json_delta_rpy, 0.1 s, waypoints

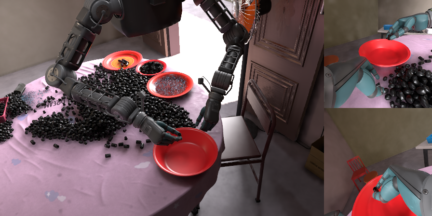R 550 -218 113, 26 80 -54, 95 -31 0, 3, tips 15 35 124, 16 60 125, 7 45 65, -10 42 58. L 482 -73 23, -31 -41 -86, -87 49 8, 14, tips 15 -27 124, 15 -68 126, 7 -43 75, -10 -40 66. Base. Camera 1154 -585 807, -70 36 -62, 52 85 -9

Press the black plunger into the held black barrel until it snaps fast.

{"right": {"position": {"x": 0.3, "y": 0.1, "z": 0.3}, "grip": 0.00, "thumb": {"thumb_x": 0.0, "thumb_y": 5.9, "thumb_z": -2.0}, "index": {"index_x": 0.6, "index_y": -5.4, "index_z": -2.0}, "middle": {"middle_x": -0.1, "middle_y": 0.1, "middle_z": 0.0}, "ring": {"ring_x": 0.0, "ring_y": 0.4, "ring_z": -0.7}}, "left": {"position": {"x": -0.3, "y": -0.5, "z": -6.6}, "rotation": {"roll": 0.0, "pitch": 0.0, "yaw": 0.6}, "grip": 0.13, "thumb": {"thumb_x": 0.2, "thumb_y": -0.2, "thumb_z": 0.0}, "index": {"index_x": -0.1, "index_y": 0.1, "index_z": 0.0}, "middle": {"middle_x": 0.0, "middle_y": 0.0, "middle_z": 0.1}, "ring": {"ring_x": 0.0, "ring_y": 0.0, "ring_z": 0.5}}, "base": {"forward": -0.3, "left": 0.0, "turn_left": 0.0}}
